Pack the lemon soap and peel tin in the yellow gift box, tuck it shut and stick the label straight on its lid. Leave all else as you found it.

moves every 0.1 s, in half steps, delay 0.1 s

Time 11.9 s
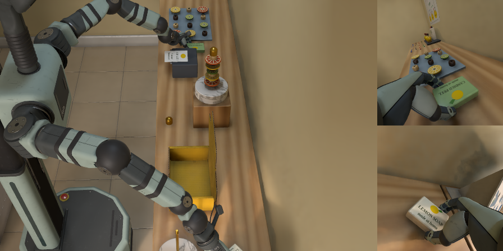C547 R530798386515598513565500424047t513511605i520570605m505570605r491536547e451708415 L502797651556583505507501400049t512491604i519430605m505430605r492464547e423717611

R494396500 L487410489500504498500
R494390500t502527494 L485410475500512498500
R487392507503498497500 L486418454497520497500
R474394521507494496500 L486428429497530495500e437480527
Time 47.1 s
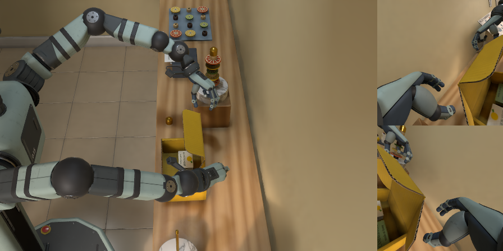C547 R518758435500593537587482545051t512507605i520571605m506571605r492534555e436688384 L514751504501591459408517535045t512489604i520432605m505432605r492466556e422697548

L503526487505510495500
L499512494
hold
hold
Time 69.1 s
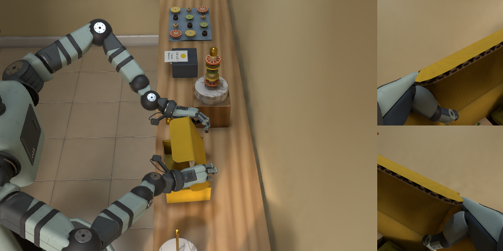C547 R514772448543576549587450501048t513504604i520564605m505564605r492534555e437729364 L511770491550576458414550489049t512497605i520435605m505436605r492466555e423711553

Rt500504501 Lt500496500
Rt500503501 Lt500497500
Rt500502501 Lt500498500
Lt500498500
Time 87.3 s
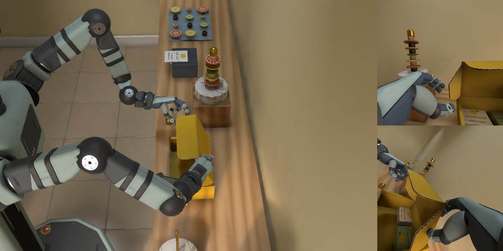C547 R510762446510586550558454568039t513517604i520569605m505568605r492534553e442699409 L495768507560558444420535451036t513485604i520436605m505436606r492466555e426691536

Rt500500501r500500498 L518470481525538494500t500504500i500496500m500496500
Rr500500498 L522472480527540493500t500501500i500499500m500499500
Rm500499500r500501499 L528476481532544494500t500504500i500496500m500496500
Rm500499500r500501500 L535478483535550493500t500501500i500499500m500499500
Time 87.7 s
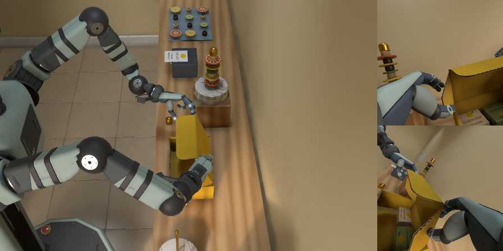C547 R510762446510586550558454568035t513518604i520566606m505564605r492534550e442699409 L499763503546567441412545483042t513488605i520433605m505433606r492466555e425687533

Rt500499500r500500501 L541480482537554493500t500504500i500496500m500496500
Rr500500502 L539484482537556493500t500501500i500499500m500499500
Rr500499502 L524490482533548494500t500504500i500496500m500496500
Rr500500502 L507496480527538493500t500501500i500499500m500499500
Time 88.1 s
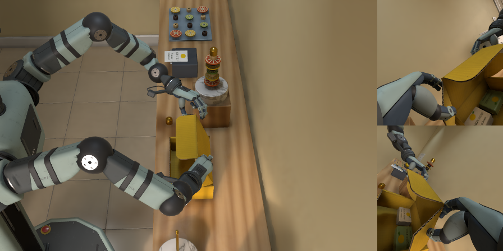C547 R510762446510586550558455568035t512517604i520565605m505563605r492534552e442699409 L507759500527581448417547530048t513491605i520430605m505430606r492466555e428688528

L489502480519528493500t500505500i500496500m500496500
Rt500499500r500500501 L477506483511520495500t500502500i500499500m500499500
Rr500500501 L478506487505514495500t500502500i500498500m500498500
L483504490501510496500
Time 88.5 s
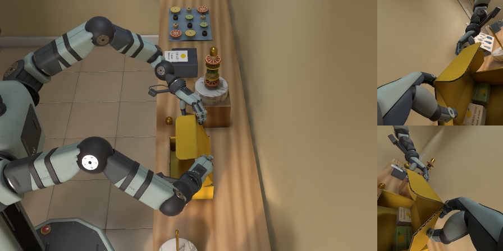C547 R510762446510586550558454568035t512516604i520565605m505563605r492534553e442699409 L505761497521586454426545550055t513494605i520427605m505427606r492466555e430690525

Rt500490500i500508500m500509501 L490502494500506498500
Rt500496500i500502500m500503501r500500502
Rt500494500i500505500m500505500
Rt500495500i500505500m500505500
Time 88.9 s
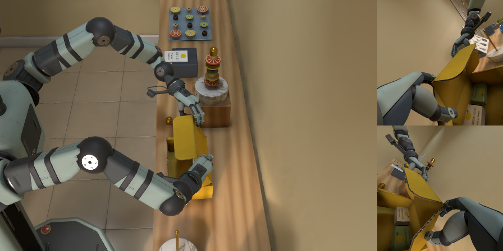C547 R510762446510586550558455568045t512511605i520568605m505568606r492534555e442699409 L504761496520586453429546553055t513495605i520426605m505427606r492466555e430691526

Rm500505500
Li500501500
hold
hold
R498498499
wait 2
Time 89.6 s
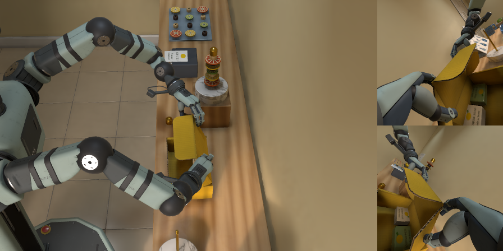C547 R510762446510586550558454568055t512506605i520573606m505573605r492534555e442699409 L504761496520586453429546553055t513495605i520427605m505427606r492466555e430691526

R497498497i500499500 L496498501
R500490484504506501500 L496494501496494501500t500502500i500499500m500498500
R504482468507514504500t501501500m500499500 L497488503493486504500
R505474453513524509500t501503500 L495482503489480507500t500503500i500497500m500497500
R501470448516532513500t501508500i500497500m500496500r500500499 L493482506487476507500
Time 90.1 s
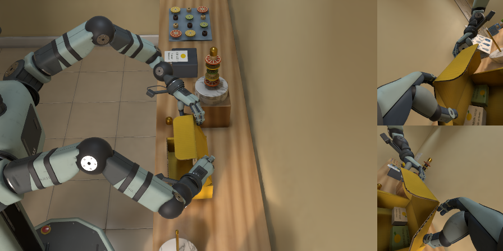C547 R511761443511585551561454564054t512506605i520573606m505573605r492534555e442698407 L504760496522585452426546548057t513496605i520426605m505426606r492466555e430690526

R489472466521544517500t500502500i500498500m500498500r500499500e478450495 L493484512478462512500
R476480487526554522500t500505500i500497500m500497500e468440518 L493486520471448517500t500500499i500501500m500500499
R467486500529560524500t500499500i500499500 L490490525468442520500t500499500i500501500m500501500
R464488503529560524500t500502500 L486494526466440521500i500502500
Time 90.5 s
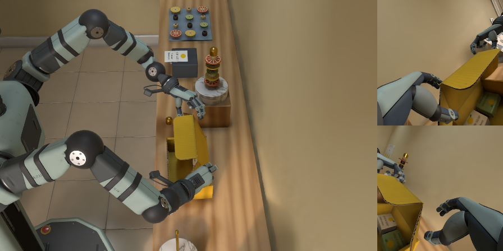C547 R510755436517578560583455535047t513510605i520570606m505570605r492534555e437687406 L503757499528579446413545520061t513497604i520424605m506424605r492466555e426684526

R466500502529560524500t500508499i500496500m500495499r500501499 L483502523466440521500t500497500m500501500
R468514502529560524500t500501500i500497500m500497500r500501500e462458530 L482508519468440520500t500491500i500504500m500504499r500500499
R468524504529560524500t500503500e466462513 L483512515469442518500t500497500i500503500m500503500r500500501
R468526506527558524500t500498500i500498500r500500501e471470507 L484514512471446517500t500496500i500505500m500505500
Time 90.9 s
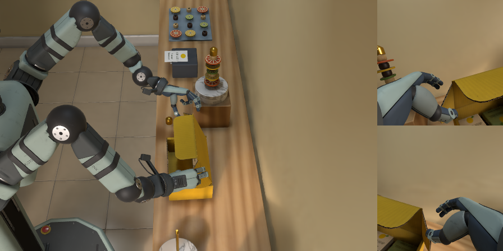C547 R504755436532569565594469487039t513515604i520567606m505566605r492534555e428676414 L501757504542570442409530470056t513494604i520426605m505426605r492466555e420677525

R472528505526556522500e482484509 L485518508473452517500t500497500i500505500m500505500r500500501
R481526507524554521500t500498500i500499500e496498507 L485520506475456517500t500496500i500505500m500505500
R495526505518542516500 L487520505479462514500t500499500i500501500m500501500
R509526504513530511500 L491516504484468510500t500493500i500503500m500503500r500500499
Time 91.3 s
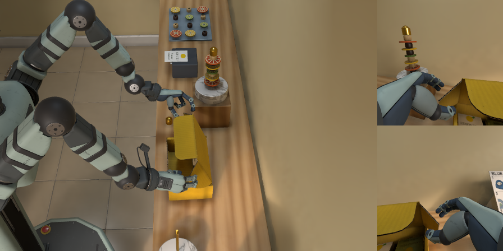C547 R499761438547563562584490446040t513514604i520566606m505566605r492534556e423672415 L498760506554564445424510436045t513489604i520432605m505432605r492466556e419673520

R511520501508518506500 L494510501491482506500t499500500i500501500m500501500
L498502499497492503500t500498500i500502500
Lt500501500m500501500
hold
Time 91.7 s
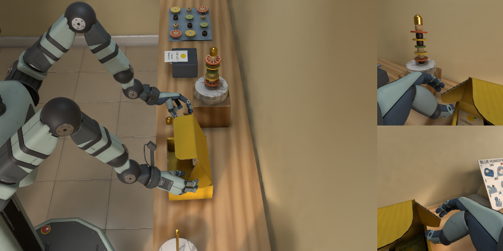C547 R501765438552562559575498434040t513513604i520566606m505566605r492534556e425675418 L497763507559562449434501425041t512487605i520434605m505433605r492466555e419673517

Lr500500501
hold
hold
R502500500 L500500500
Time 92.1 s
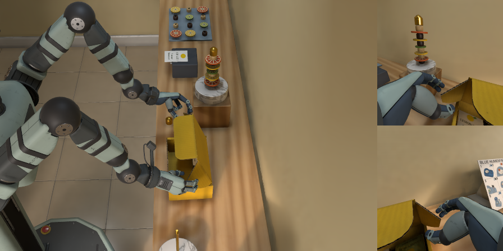C547 R501764438552562559575498434040t513513604i520566606m505566605r492534556e425675418 L497763507559562449434501425040t512487605i520434605m505434605r492466556e419673517

hold
L498498500
hold
hold
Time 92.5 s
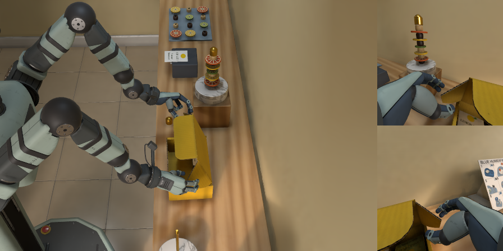C547 R501765438552562559575498434040t513513604i520566606m505566605r492534556e426675418 L498763507559562449434501425040t512487605i520434605m505434605r492466556e420673517

Rt500503500i500496500m500497500 Lt500497500i500503500m500503500
R500500498t500505500i500494500m500495500 L500500498t500495500i500505500m500505500
R501500498m500495500 L501500498500502498500i500505500
R503500497500500502500t500504500i500494500m500495500 Lt500496500i500505500m500505500
R503500497t500504500i500494500m500495500 L500500498t500496500i500505500m500505500
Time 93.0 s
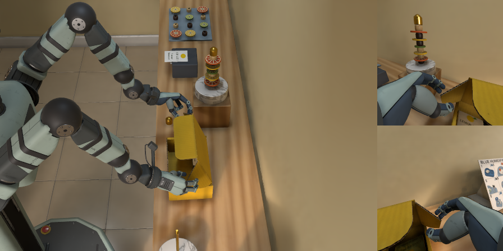C547 R502765438552562559575498434031t513517604i520560606m505561605r492534556e426675418 L498763507559562448434501425031t513483605i520439605m505439605r492466556e420673517

Rt500504500i500494500m500495500 Lt500496500i500505500
R501500496t500504500i500494500m500495500 L499500496t500496500i500505500m500505500
Rt500504500i500494500m500494500 Lt500495500i500505500m500505500
Rt500504500i500494500m500494500 L500500498t500495500i500505500
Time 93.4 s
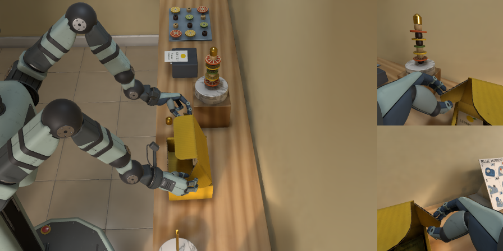C547 R503765438552562559575499434020t513521605i520553606m505555606r492534556e426675417 L498763506559562448434501425021t513478605i520445605m505444605r492466556e420674517

R500500500t500504500i500494500m500494500 Lt500495500i500505500m500505500
Rt500505500i500494500m500494500 Lt500495500i500505500m500505500
Rt500505500i500493500m500494500 Lt500495500i500505500m500505500
Rt499505500m500494500 Lt500495500i500506500m500505500
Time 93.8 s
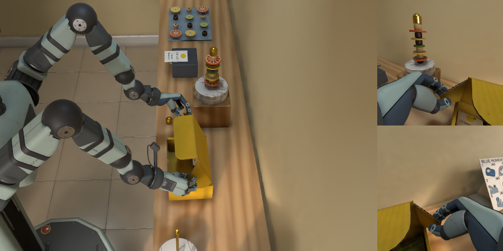C547 R503765438552562559575499434008t513526605i520546606m505548606r492534556e427676417 L498763506559562448434501425010t513473605i520451606m505450605r492466556e420674517

Rt499505500m500494499 Lt500495500i500506500m500505500
R495498503500502500500t500505500 L496498493500496500500t500495500i500505500m500505500
R494498508500506500500t500504499i499497499m500498499 L493498487500492500500t500497500m500501500
R490498517500514498500t501510496i498494497m499495497r500500498e503510522 L490500476501488498500t501492497i499504498m500503498r500500499
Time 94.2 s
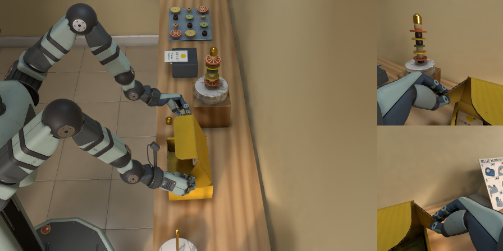C547 R503765438552562558575499433001t513530605i520543606m506544606r492534556e426676417 L498763506560562449435501424001t513469605i520456606m505454606r492466556e420674517

R488498528497520497500t502517493i497490496m499492495e506518525 L489500466501484498500t501485494i498507497m499506497r500500497
R488500534497520497500t502518492i497489495m499491495r500500497e511524526 L490500461503482497500t502481491i497510495m499508495
R488500536499516494500t502517493m500493496e513528526 L490502461503482495500t502482492m499506497
R485506533500510492500t501517493r500500498e515530525 L489506464500486494500r500500498
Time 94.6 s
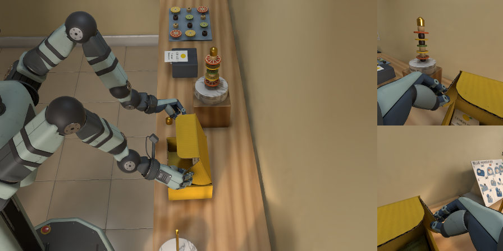C547 R501765443561562550565497424000t514531604i520544606m505542605r492534553e427678422 L497763500567561458444504417000t514467604i521454606m505457604r492466553e422674507

R484514529502504491500m499494497r500500498e516534521 L488512468500494492500t500483493m500504498r500500498
R481520521502498491500t498517493i496487495r500500498e521536509 L484522477500502490500t498483493r500500498
R479528516503492489500e528542497 L479528483499508488500
R480534509503488487500t496516493r500500498e533550494 L478534487497510488500m500503498r500500498
